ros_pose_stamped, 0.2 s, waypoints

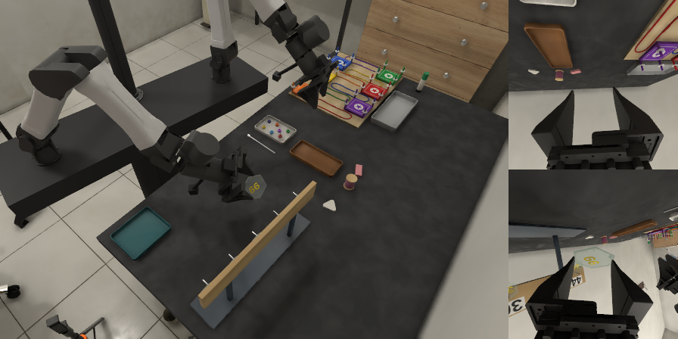R 492 66 854, 51 74 -44, -71 65 26, 65. L 402 419 911, 67 25 -70, -34 94 0, 69. Camera 891 -282 1547, -48 43 -76, 65 76 2
right_pose: {position: {x: 0.4917, y: 0.0664, z: 0.8539}, orientation: {x: -0.277, y: 0.802, z: 0.312, w: 0.428}}
right_gripper: {position: 0.0648}
left_pose: {position: {x: 0.4025, y: 0.4192, z: 0.9111}, orientation: {x: -0.162, y: 0.908, z: 0.067, w: 0.381}}
left_gripper: {position: 0.0688}

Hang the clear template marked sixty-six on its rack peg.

right_pose: {position: {x: 0.4963, y: 0.0623, z: 0.8586}, orientation: {x: -0.213, y: 0.800, z: 0.325, w: 0.458}}
right_gripper: {position: 0.0599}
left_pose: {position: {x: 0.4025, y: 0.4192, z: 0.9109}, orientation: {x: -0.161, y: 0.908, z: 0.067, w: 0.381}}
